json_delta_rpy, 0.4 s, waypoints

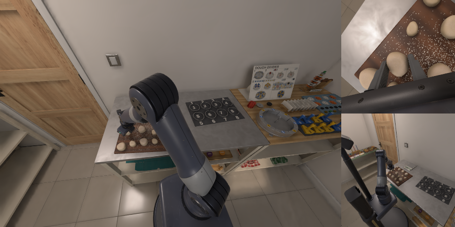R 473 352 71, 25 30 -92, 77 -63 0, 41. Base. Head -10 48. Camera 18 141 706, 66 -12 -74, -18 -98 0

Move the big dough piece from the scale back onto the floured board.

{"arm": {"position": {"x": 0.7, "y": -0.1, "z": -15.8}}}
